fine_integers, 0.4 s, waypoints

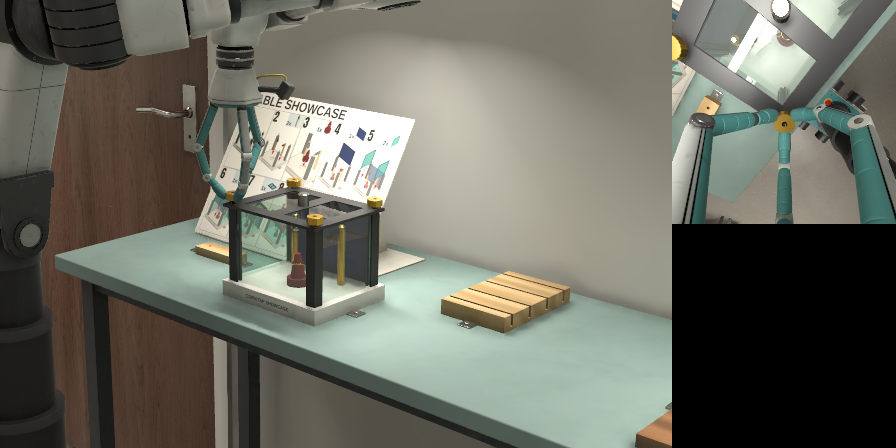R 395 -52 173, -2 1 -100, -99 -10 1, 17, tips 0 -14 198, 13 8 199, -14 9 198. Base. Camera -795 -1332 637, 72 64 -28, 67 -74 1
39535,-5184,17344,23257,-21055,-265,1749,0,-1391,19817,1255,759,19861,-1428,896,19825,0,0,0

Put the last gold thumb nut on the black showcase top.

39421,-5244,17350,9389,-29983,-263,263,-50,63,19318,-1252,-245,18859,1062,-584,18641,-65,21,-6
